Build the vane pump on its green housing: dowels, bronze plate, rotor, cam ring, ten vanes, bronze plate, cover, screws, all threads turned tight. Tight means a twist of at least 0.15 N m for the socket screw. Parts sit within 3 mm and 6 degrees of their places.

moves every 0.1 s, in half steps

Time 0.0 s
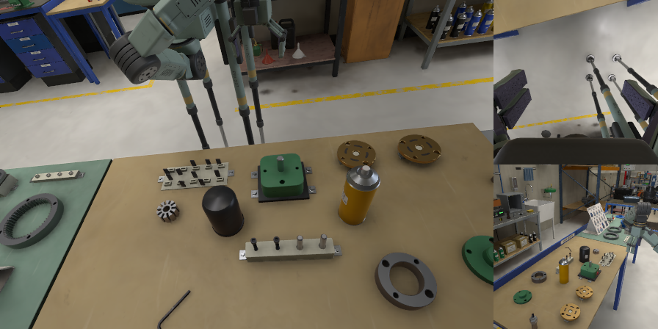C549 R496588423500600500403500523120e418568401

hold
B500501500
B500504500
B501508500
B501512500
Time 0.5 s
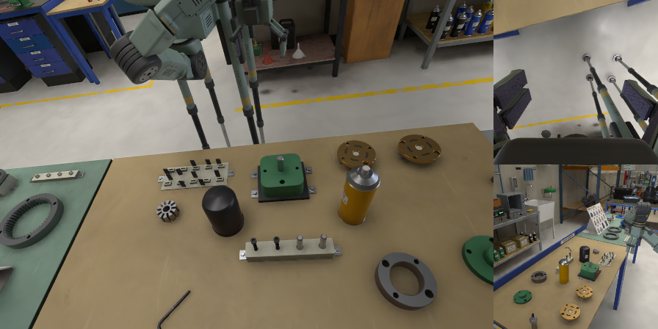C549 R497588423500600500403500523120e420568401

B501516500
B501519500
B502523500
B502526500
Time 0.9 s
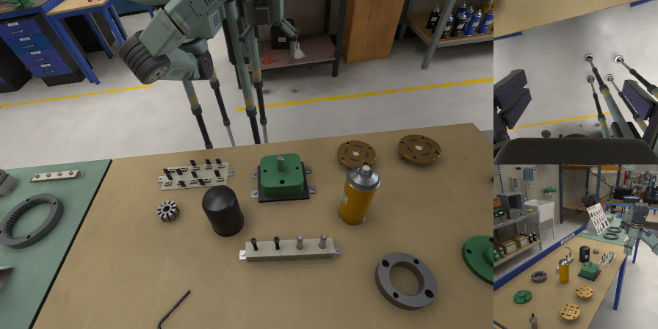C549 R504588420500600500403500523120e427568398

B502530501
B502533501
B503536500
B503539500
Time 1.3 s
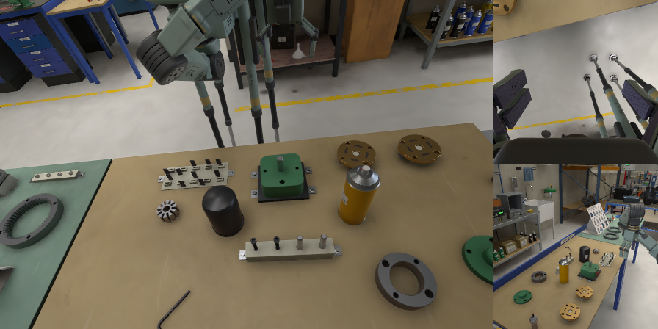C549 R517588416500600500403500523120e440568394

B503541500
B503543501
B503544500
B503545500
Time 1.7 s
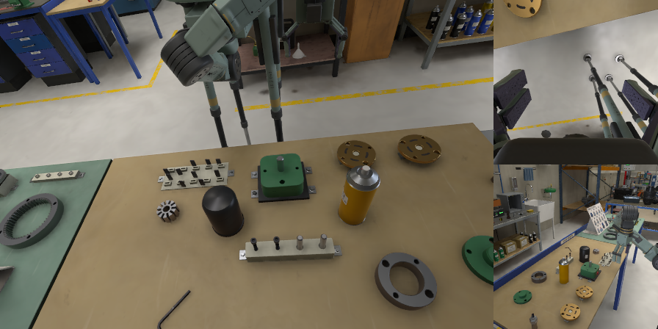C549 R534588411500600500403500523120e457568389

B504547500
B504548501
B503546501
B503547500
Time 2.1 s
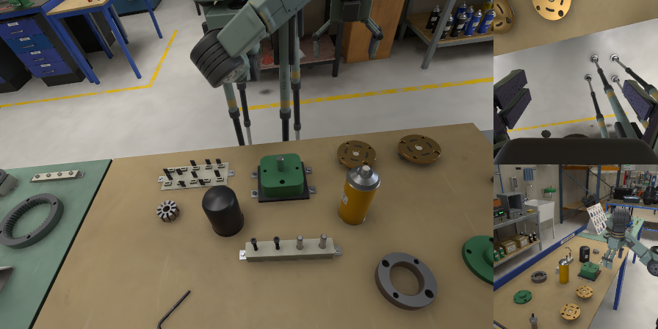C549 R553588405500600500403500523120e476568383

B503546500
B504546500
B504545501
B503543501
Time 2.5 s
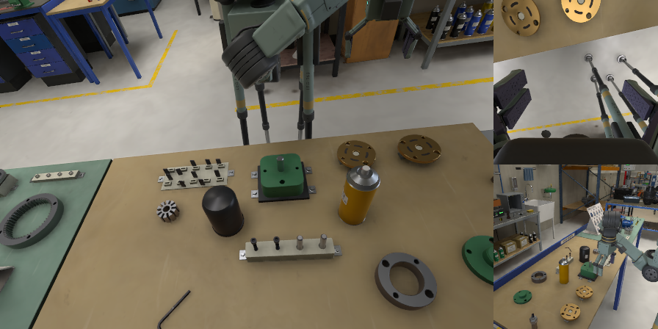C549 R571588400500600500403500523120e494568377

B503541500
B503539500
B503536500
B502533501
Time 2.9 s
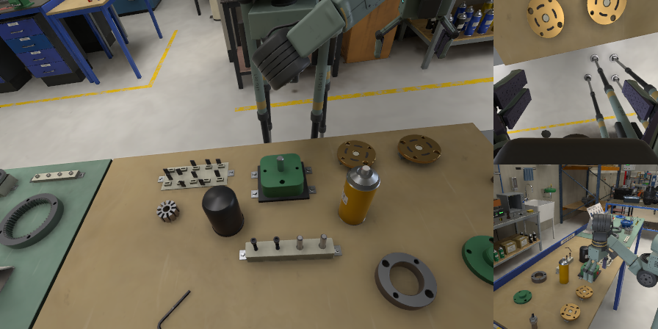C549 R587588395500600500403500522120e510568373

B502531500
B502528500
B502525500
B501522501
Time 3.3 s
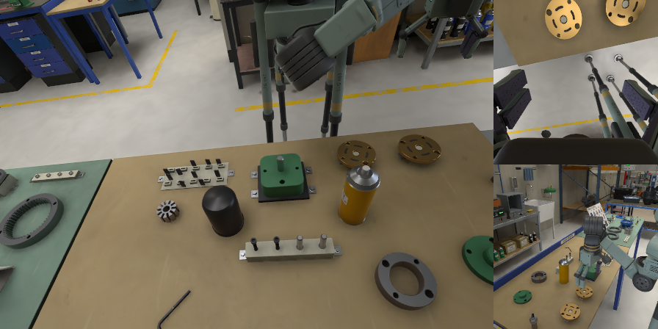C549 R598588391500600500403500522120e521568369

B501518500
B501514500
B501509500
B501506500
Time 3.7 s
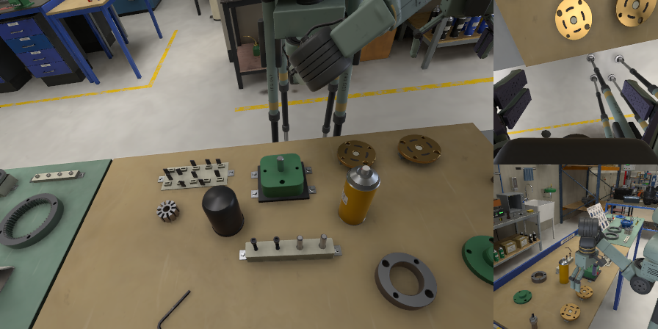C549 R604588390500600500403500522120e527568367

hold
hold
hold
hold
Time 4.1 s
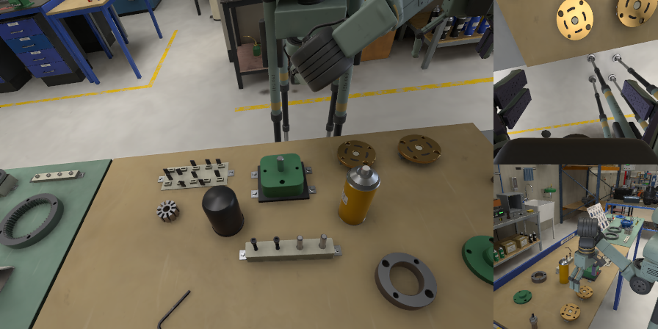C549 R605588389500600500403500522120e528568367

hold
R490498491
R478494479500502500500
R461490465500508500500e458502503
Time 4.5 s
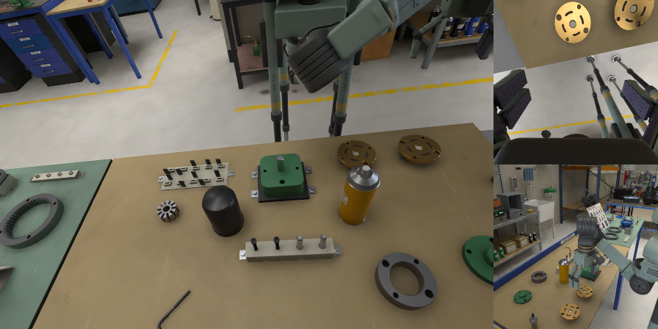C549 R602587387500600500403500523120e526568367

R447486453500514500460e438492514
R432484440500522500460e420484526
R421482430500528500460e411482537
R412480423500532500460e411480546
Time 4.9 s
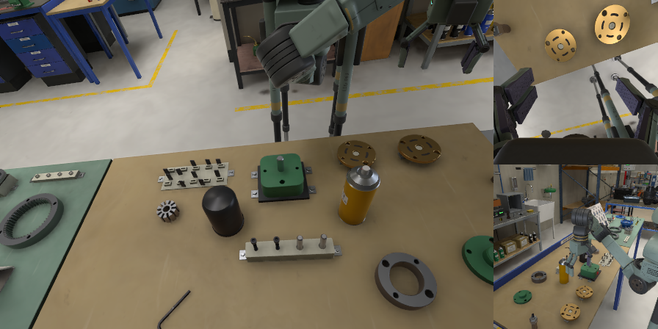C549 R587584374501600500408500539103e510566372

R407480418501534502460e415478550
R404482415499536503460e425480553
R403484414498536501460e435482550
R400488413498536501460e445486548
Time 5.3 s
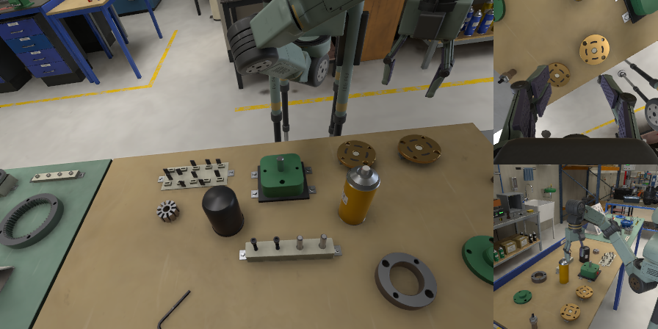C549 R567580357501600501421500561066e494563382

R403492414498536501465e457486541
R402496412499536503500e467492534
R402500412498536501500e474496525
R406508415498534501500e480502515
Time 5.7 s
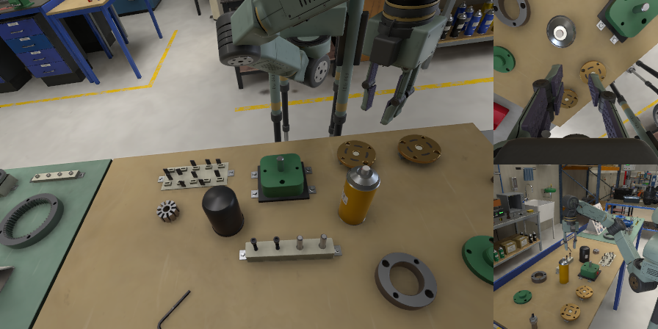C549 R547579339501600500439500579036e486561389

R405514413498536501500e485508505
R406524415498536501500e488514497
R409534418498536501500e490518491
R412548419499536503500
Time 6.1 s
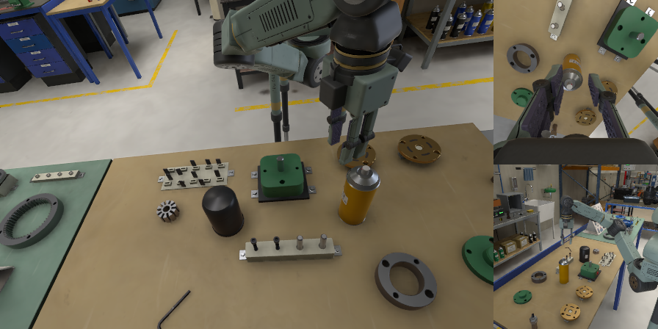C549 R527585321501600500462500592036e483564389

R416564423499536503500
R429580433498534501500
R439594441498534501500
R455602457498534501500
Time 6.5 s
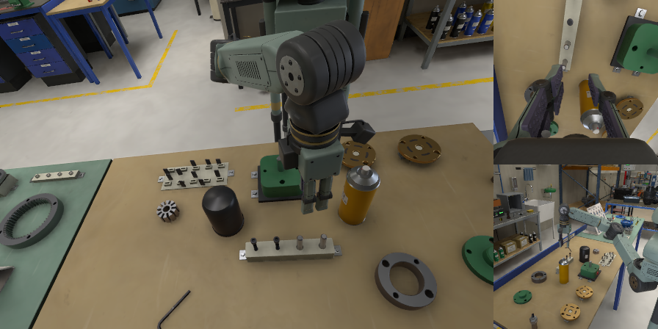C549 R512601308500600501486499599036e480571386

R469602470498530501500
R483592481498522501500
R493578488500514500500
R498554496500508500500
